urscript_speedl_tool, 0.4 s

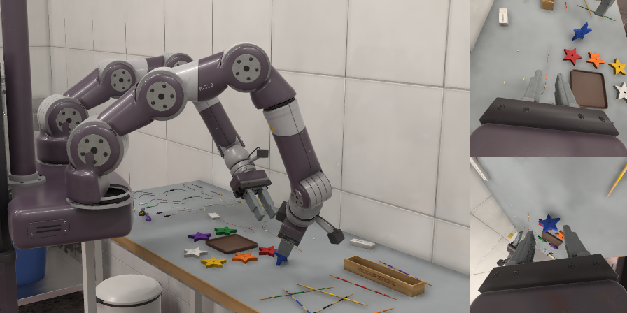R 125 491 1437, -11 70 71, -45 60 -66, 57. L 83 507 1689, 41 67 -62, -83 -1 -56, 29. Base. Camera 569, 0 21 98, 100 0 0

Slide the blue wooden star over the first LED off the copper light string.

speedl(in_tool([-0.014, 0.001, 0.082, -0.01, 0.02, 0.02]), a=5) # right
rq_move(130) # right
speedl(in_tool([-0.019, 0.000, 0.088, 0.07, 0.00, -0.04]), a=5) # left
rq_move(209) # left
set_base([0.000, 0.000, 0.000])
